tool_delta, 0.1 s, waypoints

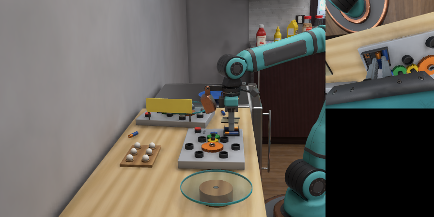R 228 474 1346, -1 100 0, -17 0 -99, 12. Camera 1392, -2 28 96, 100 6 0

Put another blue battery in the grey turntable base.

R500500502500500500510
